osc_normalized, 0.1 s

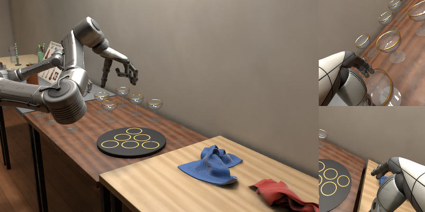R 586 -240 341, 0 0 -100, 100 0 0, 104, tips 9 -10 133, 26 112 135, 6 113 135, -11 43 71. L 573 528 105, 0 0 -100, -98 17 0, 77, tips 11 -3 134, 26 -96 136, 7 -95 136, -11 -44 69. Base. Camera 218 -1542 696, 36 88 -32, 92 -38 0

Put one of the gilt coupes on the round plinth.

[0.000, 0.000, 0.000, 0.000, 0.000, 0.000, -1.00, 0.000, 0.000, 0.000, 0.000, 0.000, 0.000, 0.000, 0.000, 0.000, 0.000, 0.000, 0.000, 0.007, -0.016, 0.114, -0.002, 0.002, -0.027, -0.20, 0.000, 0.000, 0.000, 0.000, 0.000, 0.000, 0.000, 0.000, 0.000, 0.000, 0.000, -0.006, 0.000, 0.000, 0.000]
